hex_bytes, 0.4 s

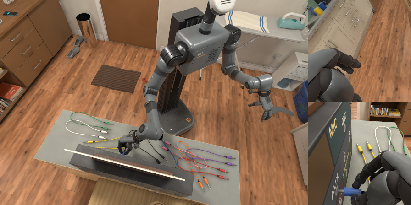R -126 966 256, -14 85 -51, -88 12 45, 1, tips 16 35 123, 25 59 124, 6 45 63, -14 43 56. L 709 911 509, 0 100 0, -50 0 87, 96, tips 17 13 122, 29 -106 123, 6 -107 125, -18 -107 121. Base. Camera 1076, 4 85 52, 100 -5 0

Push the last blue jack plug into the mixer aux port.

7898347C780C81D945FC57E97BE80E80084E80D800800800800800800800800800800800800000800800800800800800800800800800800800801800803
